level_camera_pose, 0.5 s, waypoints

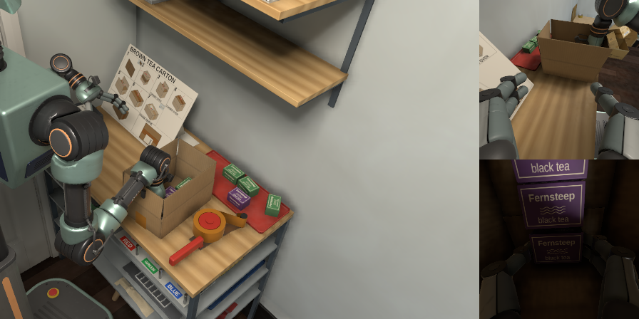R -111 1137 948, -2 100 -3, 79 0 -61, 68, tips 0 -45 145, 12 39 147, -12 39 147. L -282 954 1194, 78 50 -38, -44 0 -90, 99, tips 0 59 146, 12 -58 147, -12 -58 147. Base. Camera 1178, 11 67 74, 99 -16 0
R472784487498600497579500439068t500500500i500500500m500500500 L429739549578550462456500410099t500500500i500500500m500500500 B500500500

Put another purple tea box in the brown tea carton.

R472784487498600497579500439088t500490500i500512500m500513500 L429739549578550462456500410100t500501500
